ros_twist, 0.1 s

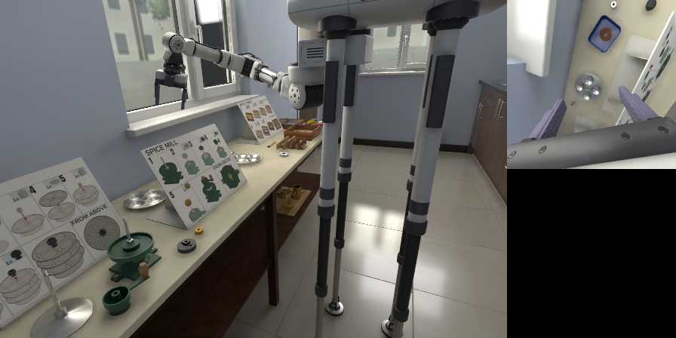R 739 175 374, 26 2 -97, -84 -49 -24, 88. Base. Camera -82 1015 515, 45 -82 -36, -88 -46 -6

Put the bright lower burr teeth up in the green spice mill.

twist: {linear: {x: -0.077, y: -0.169, z: 0.018}, angular: {x: 0.03, y: 0.08, z: -0.80}}
gripper: {position: 0.088}
cmd_vel: {linear: {x: 0.000, y: 0.000}, angular: {z: 0.00}}
